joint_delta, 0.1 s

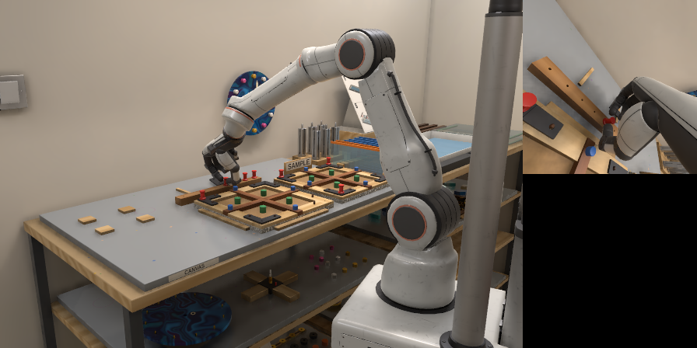R joints 14 19 99 -51 30 22, 703 -239 887, -4 -34 -94, 95 -29 7, 10, tips 24 44 155, 25 89 157, 9 62 105, -14 57 93, -30 55 85. Torso joints 380. Base. Camera -116 979 1312, 48 -84 -26, -87 -49 -1

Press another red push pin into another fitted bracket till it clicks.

R500502502494497509494t500504500i500495500m500500500r500500500l501500499 B500500500
